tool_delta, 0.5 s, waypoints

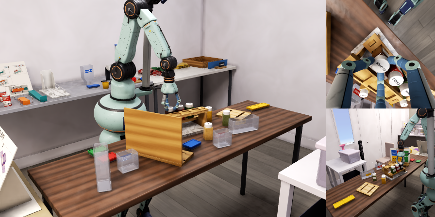R 27 525 1609, 1 100 1, 63 -1 77, 34, tips 0 -24 147, 22 13 146, -22 13 146. Base. Camera 1470, -1 31 95, 100 2 0

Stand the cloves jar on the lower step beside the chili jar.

R500500500500500500517t500490500i506504500m493504500
